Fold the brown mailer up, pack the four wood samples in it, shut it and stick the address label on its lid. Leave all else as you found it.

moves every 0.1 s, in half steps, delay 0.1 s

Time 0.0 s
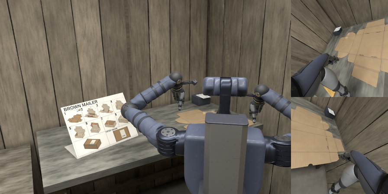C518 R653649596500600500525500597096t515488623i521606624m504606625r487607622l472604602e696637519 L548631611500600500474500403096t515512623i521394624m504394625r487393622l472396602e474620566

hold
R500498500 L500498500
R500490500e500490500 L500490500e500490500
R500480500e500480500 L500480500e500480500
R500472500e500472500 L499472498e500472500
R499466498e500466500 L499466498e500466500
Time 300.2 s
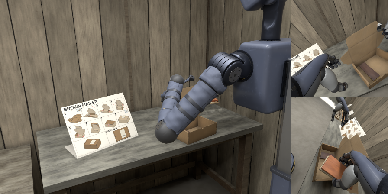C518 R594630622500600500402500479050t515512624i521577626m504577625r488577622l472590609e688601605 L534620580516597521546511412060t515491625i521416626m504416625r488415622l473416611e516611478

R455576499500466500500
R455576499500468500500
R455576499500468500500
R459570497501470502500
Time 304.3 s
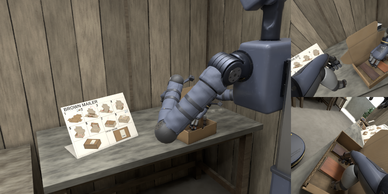C518 R580673621500600500417500444070t514504624i521589626m504589626r488590621l473590609e664610599 L534620580516597521546511412037t515480625i521428626m504428625r488427622l473422610e516611478

R500430500 Lt500496500i500503500m500503500l500503500
R500422500 Lt500496500l500503500
R501424502498502501500t501504500i500498500m500496500r500495500l500497500 Lt500496499i500502500m500502500
R502434504495514503500t501512500i500491500m500488500r500487500l500489500e523482516 Lt500499500i500501500
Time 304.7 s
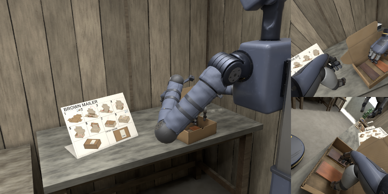C518 R580658622500600500417500444070t514504624i521589626m504589626r488589621l473589609e668606602 L534620580516596521546511412031t515476624i521430626m504430625r488430622l473427609e516611478

R504446509493528503500t500512500i500491500m500488500r500488500 Ll500501500
R506452508491534504500t500511500i500491500m500488500r500488500l499494499
R506454508492534506500t500510500i500488500m500494500r500495500l499493499
R506452508494532505500t500508500i500494500m500494500r500495500l500496500
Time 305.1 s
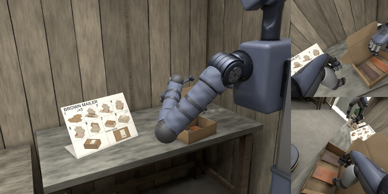C518 R581645623496600495407495463044t515518624i521578626m504574626r488574621l472578609e675605604 L534620581516597521546511412030t515475624i521431625m504430625r488430622l473428609e516611478

R506454508493532503500t500503500i500493500r500496500l500496500
R506454508491534504500i500496499m500499499l500498500
R505452511492534506500t500504499i500494499m500498499
R504452509492534506500t500502500i500499500m500499500
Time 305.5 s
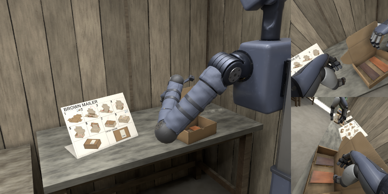C518 R582635625491599491401490488032t515523624i521569625m504570625r488570621l472572609e681604603 L534621580516596521546511412030t515475624i521431625m504430625r488430622l473428609e516611478

R506454508493534503500t500501500i500501500 L504496505
R506454508494532505500 L520478528501498497500
R506452508492532506500 L535460556503496496500
R508454512491534504500 L544452570505494496500
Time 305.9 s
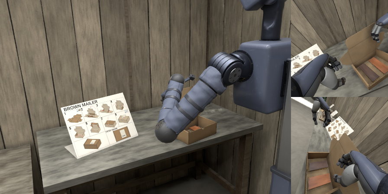C518 R583624626484598489402486515030t515525624i521569625m504569625r488570621l472572609e685603603 L536617585517596522547511413030t515475624i521431625m504430625r488430622l473428609e518612488

R508454512491534504500 L546450571505494496500
R506452508494534505500 L546450569505494496500
R505452506494534505500 L541452569506494495500
R505452506494532505500 L529460571505494496500
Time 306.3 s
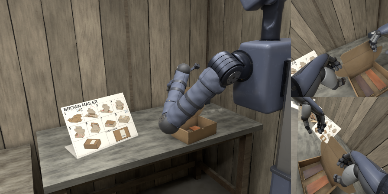C518 R584613629477597488410484541030t515525624i521569625m504569625r488570621l472572609e687603604 L546606601519595526552513415030t515475624i521431625m504430625r488430622l473428609e524612511

R505454506493532503500 L511472576505496496500
R501458511491534504500 L489492580
R492464517492534506500 L473510574502498499500
R478476524494532505500 L477512546
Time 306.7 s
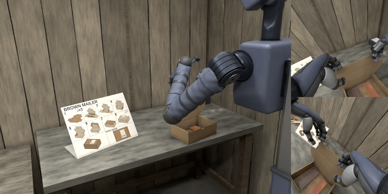C518 R584603631470595489424484564030t515525624i521569625m504569625r488570621l472572609e684602605 L547602618521594528554513417030t515475624i521431625m504430625r488430622l473428609e528608524

R466488531493532503500 L491504513502498499500
R459502539493528503500 L497500499
R459512544495524503500
R473512528
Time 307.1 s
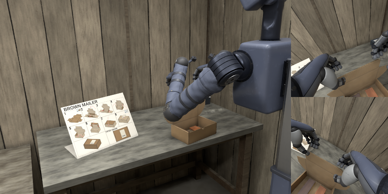C518 R576602639465593491441486580030t515525624i521569625m504569625r488570621l472572609e673602606 L545603622521593529555513418030t515475624i521431625m504430625r488430622l473428609e528608524

R491504509501504502500
hold
R504500498
R502500499
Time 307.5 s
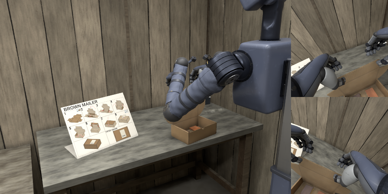C518 R574603642464593492445486582030t515525624i521569625m504569625r488570621l472572609e672603605 L545603622521593529555513418030t515475624i521431625m504430625r488430622l473428609e528608524

hold
Re510486511
Re527464525
Re536448534
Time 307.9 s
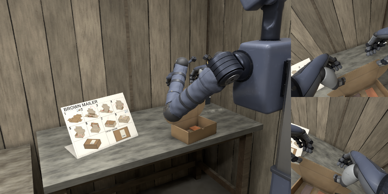C518 R574603642464593492445486582030t515525624i521569625m504569625r488570621l472572609e675599608 L545603622521593529555513418030t515475624i521431625m504430625r488430622l473428609e528608524

Re536442534
Re531440529
Re526438528
Re523438525
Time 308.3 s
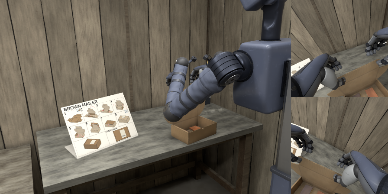C518 R574603642464593492445486582030t515525624i521569625m504569625r488570621l472572609e682586615 L545603622521593529555513418030t515475624i521431625m504430625r488430622l473428609e528608524

Re519440522
Re517440518
Re512440516
R500498500e507438514
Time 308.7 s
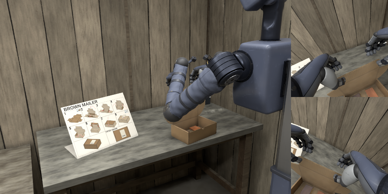C518 R574603642464593492445486582030t515525624i521569625m504569625r488570621l472572609e686572619 L545603622521593529555513418030t515475624i521431625m504430625r488430622l473428609e528608524

Re503442512
Re500448509
hold
hold
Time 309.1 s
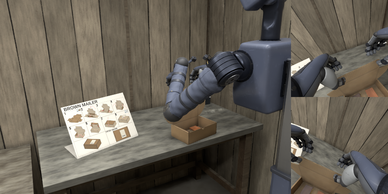C518 R574603642464593492445486582030t515525624i521569625m504569625r488570621l472572609e686562621 L545603622521593529555513418030t515475624i521431625m504430625r488430622l473428609e528608524

hold
R502518499t500503500i500497500m500497500r500497500l500497500 L499516498t500497500i500503500m500503500r500503500l500503500
R501534497t500506499m500498500 L501534497t500494499i500503499m500501500
R501540497t500502500m500498500 L501542497t500498500i500502500m500503500
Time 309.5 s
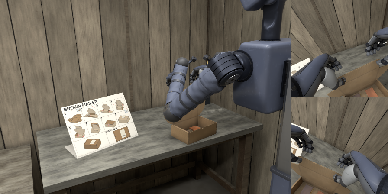C518 R574606641464593492445486582027t515526624i521568625m504568625r488568621l472570609e687564621 L545606622521593529555513418027t515474624i521433625m504432625r488432622l473430609e529610522

R499538498t500506498i500497499m500498499 L501538497t500494499i500503500
R500524500t500498500i500500501m500499500 L499524498t500501500i500499500m500499500
Rt500498501i500501500 L500506500i500499500m500501500
Lm500501500
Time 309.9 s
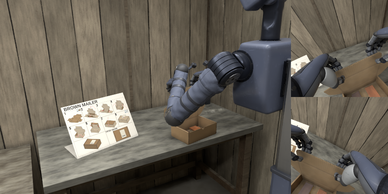C518 R574612641464593492445486582022t515529623i521566626m504566625r488567621l472569609e686567620 L545612622521593529555513418022t515470624i521434625m504433625r488433622l473431609e529612520

Rt500502501i500495500m500496500r500497500l500496500 Lt500497500i500504500m500504500r500505500l500504500
Rt500505500i500496500m500495500r500496500l500495500 Lm500505500r500506500l500505500
Rt500506500i500495500m500495500r500496500l500495500 Li500505500m500505500r500506500l500505500
Rt500505500i500494500m500495500r500496500l500495500 Lt500497500i500504500m500505500r500506500l500506500
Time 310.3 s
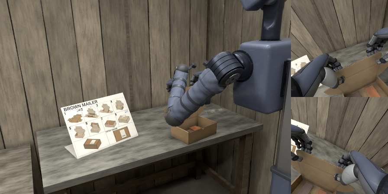C518 R574612641464593492445486582017t515531625i521562625m504562625r488563621l472565609e686567620 L545612622521593529555513418017t515469624i521437625m504437625r488438622l473435609e529612520

Rt500505500m500495500r500496500l500495500 Li500505500m500505500r500506500l500506500
Rt500505500i500494500m500495500r500496500l500495500 Lt500497500i500505500m500505500r500506500l500506500
Rt500505500i500494500m500495500r500496500l500495500 Lt500497500i500505500m500505500r500506500l500506500
Rt500505500i500494500m500495500r500496500l500495500 Lt500497500i500505500m500505500l500506500
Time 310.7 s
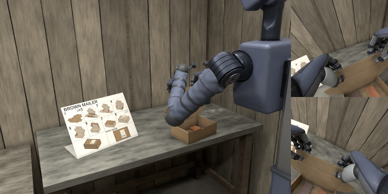C518 R574612641464593492445486582004t515537625i521556626m504556625r488559621l472559609e686567620 L545612622521593529555513418008t515466624i521443625m504444625r488445622l472442610e529612520

Rt500505500m500495500r500496500l500495500 Lt500497500i500505500m500505500r500503499
Rt501512495i499494497m500498498r500492500l500494500 Lt500496501i500505500r500501499
Rt503524489i499488494m500496497 Li500501500m500501500
Rt504533482i499484491m500493495 Lt500495498i500504498m500502498r500501500l500504500
